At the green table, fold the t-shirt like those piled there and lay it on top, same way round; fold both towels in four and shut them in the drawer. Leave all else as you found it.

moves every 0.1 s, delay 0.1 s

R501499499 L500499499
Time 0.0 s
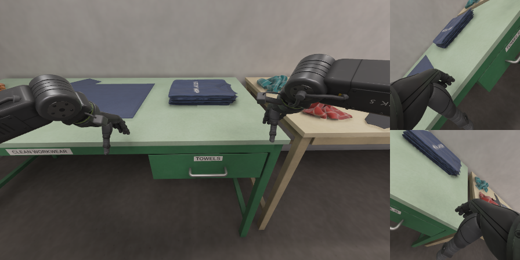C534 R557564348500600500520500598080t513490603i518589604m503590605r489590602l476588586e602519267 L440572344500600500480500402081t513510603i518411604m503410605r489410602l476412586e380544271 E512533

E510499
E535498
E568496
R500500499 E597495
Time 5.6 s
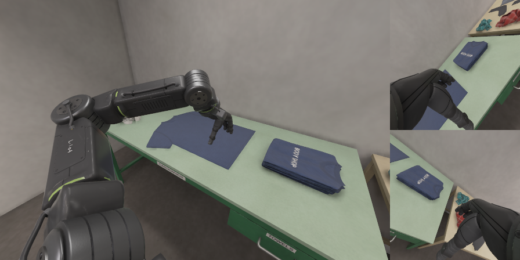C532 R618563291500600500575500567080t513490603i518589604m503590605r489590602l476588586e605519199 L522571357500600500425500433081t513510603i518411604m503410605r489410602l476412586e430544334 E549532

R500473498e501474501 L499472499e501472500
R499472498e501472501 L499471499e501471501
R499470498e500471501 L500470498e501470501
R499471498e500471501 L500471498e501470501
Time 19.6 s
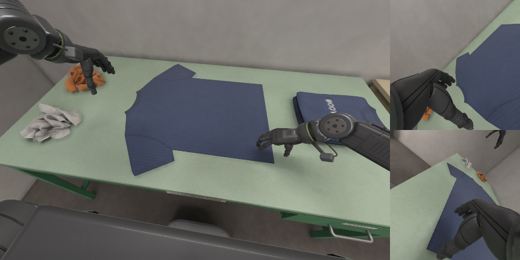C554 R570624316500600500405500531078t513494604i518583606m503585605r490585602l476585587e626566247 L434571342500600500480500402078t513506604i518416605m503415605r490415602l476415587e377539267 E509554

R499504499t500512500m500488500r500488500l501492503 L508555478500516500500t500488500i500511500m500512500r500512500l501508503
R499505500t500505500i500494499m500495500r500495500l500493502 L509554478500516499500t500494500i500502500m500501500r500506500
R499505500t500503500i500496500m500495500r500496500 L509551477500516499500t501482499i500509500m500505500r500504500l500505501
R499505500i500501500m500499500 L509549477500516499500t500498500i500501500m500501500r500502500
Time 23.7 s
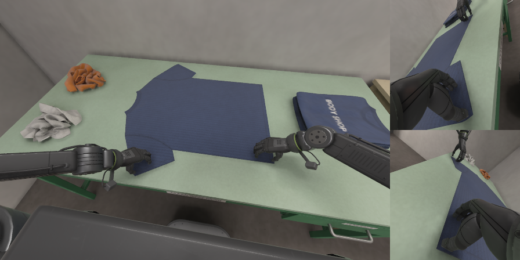C554 R570639317500600500405500531050t513508605i518570605m503570605r490572602l477573592e624572250 L449639307500600500425500434050t512492604i518430605m503429605r490429602l477427592e375555263 E509554

L500504499e501504501
R500502499
hold
hold
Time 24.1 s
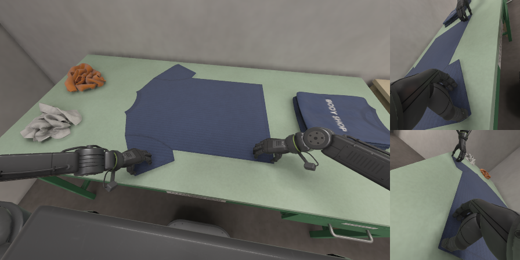C554 R570641317500600500405500531050t513508605i518570605m503571605r490572602l477573592e624573250 L449641307500600501425500434050t512492604i518430605m503430605r490429602l477427592e376556264 E509554

hold
hold
Rt500502500i500498500m500497500r500497500l500497500 L500501499499500500500t500497500i500502500m500503500r500503500l500503500
Rt500505500i500495500m500495500r500495500l500495500 Lt500495500i500505500m500505500r500505500l500506500
Rr500495500l500495500 Lt500495500r500505500
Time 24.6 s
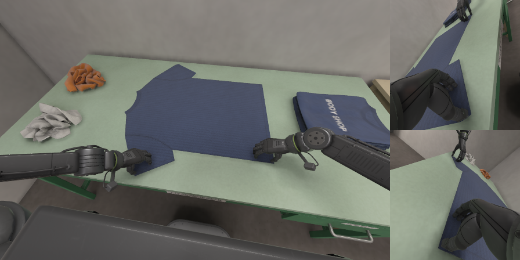C554 R570641317500600500405500531050t513508605i518570605m503570605r490571602l477572592e624573250 L449641307500600501425500434049t512492604i518430605m503430605r490430602l477428592e376556264 E509554

Ri500495500m500495500r500495500l500495500 Lt500495500i500505500m500505500r500505500l500505500
Rt500504500i500495500m500495500r500495500l500495500 Lt500496500i500505500m500505500r500505500l500506500
Rt500504500i500495500m500495500r500495500l500495500 Lt500496500i500505500m500505500r500505500l500506500
Rt500504500i500494500m500495500r500495500l500495500 Lt500496500i500505500m500505500r500505500l500505500
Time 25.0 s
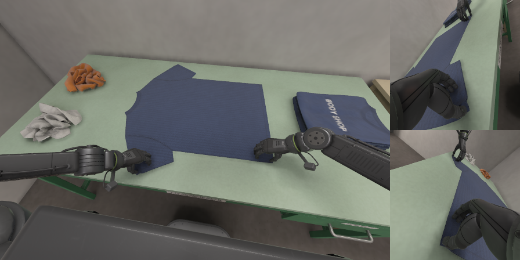C554 R570641317500600500405500531040t513512605i517565606m503565605r490564602l477565592e624573250 L449641307500600500425500434039t513486604i517435605m503435605r490436602l477436592e376556264 E509554

Rt500505500i500494500m500495500r500495500l500495500 Lt500496500i500505500m500505500r500505500l500505500
Rt500505500i500494500m500495500r500495500l500495500 Lt500496500i500505500m500505500r500505500l500505500
Rt500505500i500494500m500495500r500495500l500495500 Lt500496500i500505500m500505500r500505500l500505500
Rt500506500i500493500m500495500r500495500l500495500 Lt500496500i500505500m500505500r500505500l500505500
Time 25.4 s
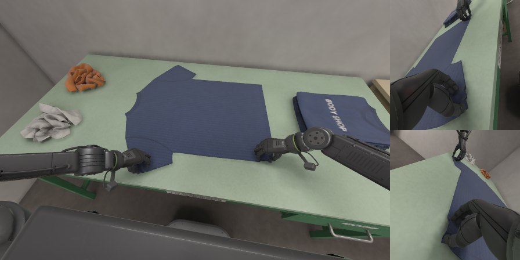C554 R570641317500600500405500531030t512517605i517559606m503559605r490558602l476559592e624573250 L449641307500600500425500434029t513482605i517440605m503440605r490442602l477442592e376556264 E509554

Rt500506500i500493500m500495500r500495500l501495500 Lt500495500i500505500m500505500r500505500l500505500
Rt500506499i500493499m500495500r500495500l501494500 Lt500495500i500506500m500505500r500505500l500505500
Rt500506500i500492499m500495500r500495500l500494500 Lt500495500i500506500m500505500r500505500l500505500
Rt500505500i500493499m500495500r500495500l500495500 Lt500495500i500506500m500505500r500505500l500505500
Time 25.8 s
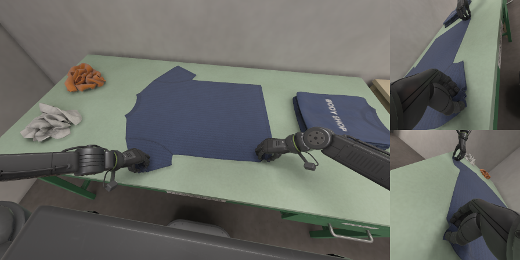C554 R569641317500600500405500531018t512523605i518552606m503554605r490552602l477552592e624573250 L449641307500600500425500434019t513477605i517446606m503444605r490448602l477448592e376556264 E509554

Rt500504500i500494500m500495500r500494500l500495500 Lt500495500i500506500m500505500r500505500l500505500
Rt500506500i500494500m500495500r500494500l500494500 L499502500t500495500i500506500m500505500r500506500l500505500
Rt500506500i500494500m500495500r500494500l500494500 Lt500494500i500507500m500506500r500506500l501505500
Rt500506500i500492498m500494500r500494500l500494500 Lt500494500i500507499m500506500r500506500l501505500
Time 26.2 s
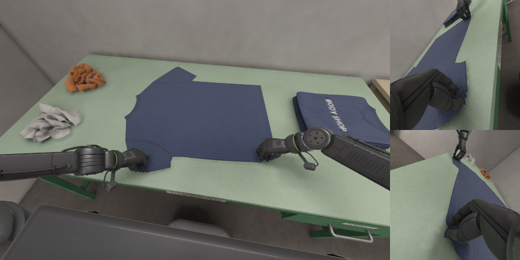C554 R569641317500600500405500531008t512527605i518546606m503549606r490545603l477546592e624573250 L449641307500600500425500434009t513472605i517452606m504449606r490454603l476455592e375556264 E509554

Rt500507500m500494500r500494500 Lt500493499i500508498m500506499r500506499
Rt500508499m500494499 Lt500491499m500506499l500503500
Rt501512496i499493497m500496498 Lt500496499i500503499m500506499
Rt503527488i497484493m501492496r500499499 Lm500506500r500501500
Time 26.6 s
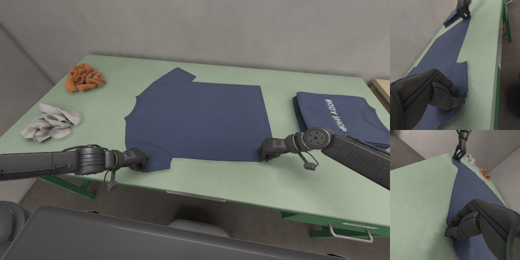C554 R569640317500600500405500531001t512530606i518542606m503545606r489539603l476540592e624573250 L449641307500600500425500434003t513470606i518456606m503454606r489461602l477459592e376556264 E509554

R500502500t505539478i496477488m501488494 Lt501486496i499508497m500503498
Rt506541474i496475486m501487493 Lt503471488i498515493m500506496
Ri495477487 Lt505458477i497522489m501509494
Rt506541474 Lt506456473i497523487m501511493
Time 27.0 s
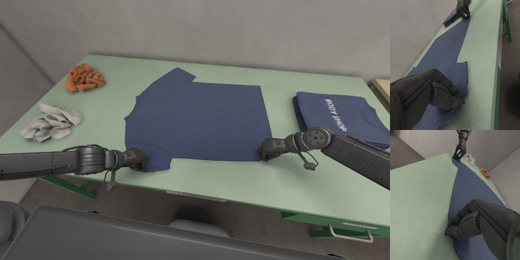C554 R569641317500600500405500531000t513531606i519541605m504544606r489538602l476540592e624573250 L449641307500600500425500434001t512470606i518457606m503456606r489462602l477461592e376556264 E509554

hold
Li496524487m500512494
hold
hold
Lt506458474
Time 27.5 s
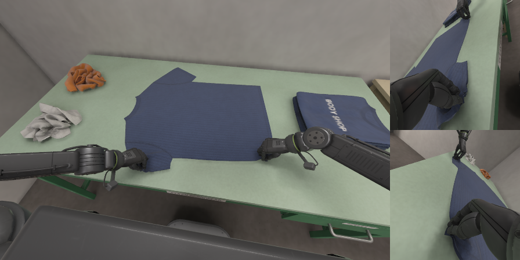C554 R569641318500600500405500531000t513532605i519542605m503544605r489538602l476540592e624573251 L449641307500600500425500434000t513468605i519456606m504455606r489461602l477461592e376556264 E509554

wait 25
R500499497 L499498499
R499497496 L499494500
R499495494 L499490500
R499493493 L500486500
R499491492t506539475 L500482500
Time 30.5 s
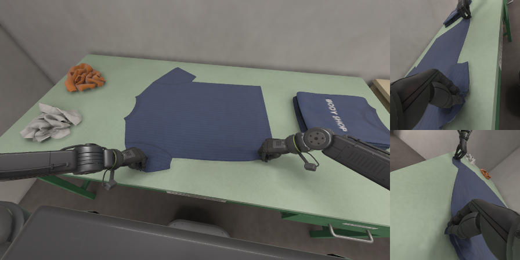C554 R569640316500600500405500531000t513533605i519542606m503543605r489538602l476540592e624572249 L449639307500600500425500434000t513467605i519455606m504455606r489461602l477461592e375555263 E509554

R498490491 L500480501
R498490489 L500478502500501500500
R497489487 L501476504500502500500
R497489484 L501472506500503500500
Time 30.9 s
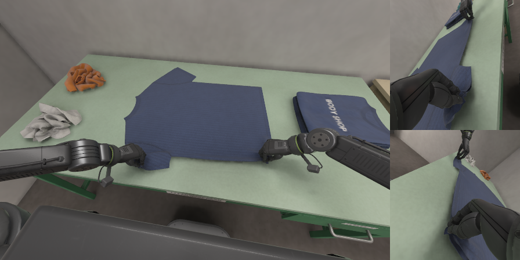C554 R569637314500600500405500531000t513533605i519542606m503543605r489538602l476540592e625570248 L449633307500600500425500434000t513467605i519455606m504455606r489461602l477461592e374554260 E509554

R496488482 L501469507
R496487481 L501467508500503500500
R496487481 L502466509501503500500
R497487483 L502466510500504500500
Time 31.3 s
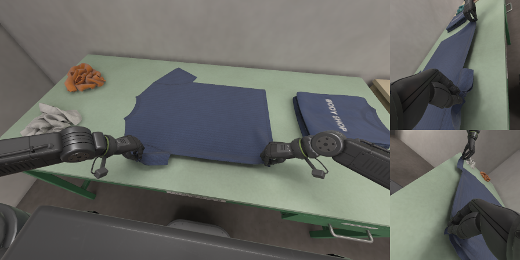C554 R568633308500600500405500531000t513533605i519542606m503543605r489538602l476540592e627568244 L449623310500600500423500436000t513467605i519455606m504455606r489462602l477461592e374553257 E509554

R497488485 L502467510
R498488489 L502468510500503500500
R499489492 L502470511
R499489494 L502471511
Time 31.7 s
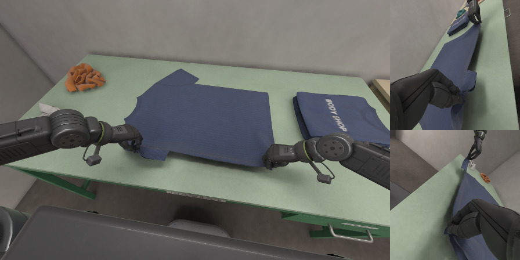C554 R567629304500600500405500531000t513533605i519542606m503543605r489538602l476540592e628565240 L450613314500600500421500439000t513467605i519455606m504455606r489462602l477461592e374552256 E509554

R499489494 L502472512
R499489495 L502473512500501500500
R500490496 L502474513
R500490497 L502475513
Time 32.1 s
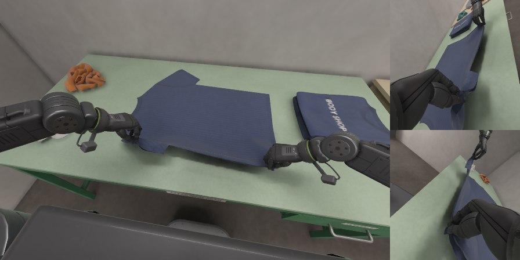C554 R566626303500600500405500531000t513533605i519542606m503543605r489538602l476540592e629563238 L451604318500600500420500439000t513467605i519455606m504455606r489462602l477461592e374551258 E509554

R500491497 L502476513
L502483510
R500496498
R500498499
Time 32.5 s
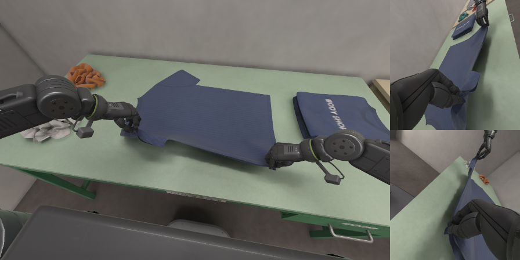C554 R566624302500600500405500531000t513533605i519542606m503543605r489538602l476540592e629562238 L451598322500600500420500440000t513467605i519455606m504455606r489462602l477461592e375550261 E509554

L500498500
hold
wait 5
R499498497 L499491496500502500500
R499496495 L498483493
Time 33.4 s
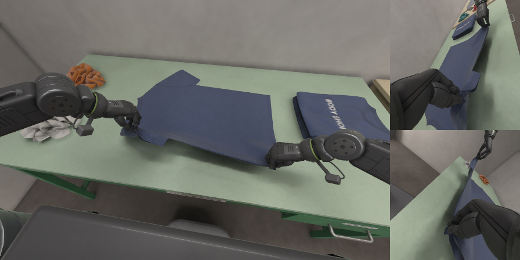C554 R567623302500600500405500531000t513533605i519542606m503543605r489538602l476540592e629562237 L451597322500600500420500440000t513467605i519455606m504455606r489462602l477461592e375550262 E509554

R499494495 L498477491500503500500
R499494495 L498476492500503500500
R499494496 L498478493500504500500
R499495496 L498481495m500513493
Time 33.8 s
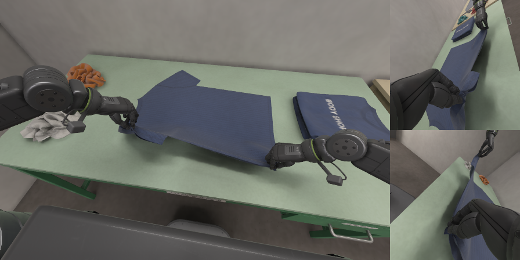C554 R566622301500600500405500531000t513533605i519542606m503543605r489538602l476540592e629561237 L451591320500600500419500442000t513467605i519455606m504455606r489462602l477461592e374549260 E509554

R499496497 L499484496500503500500
R499497498 L499487497500503500500
R499497498 L499491498500504500500i496526486
R499498499 L499494499
